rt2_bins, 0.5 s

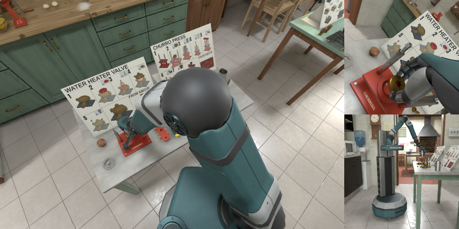R 228 491 938, 0 0 -100, 35 94 0, 38, tips 15 19 124, 24 72 125, 6 71 125. Base. Head 19 60. Camera 3 196 1643, 47 17 -87, 33 -94 0

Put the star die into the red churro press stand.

0 129 128 120 128 129 129 194 128 128 128 128 128 128 128 128 128 128 128 128 128 128
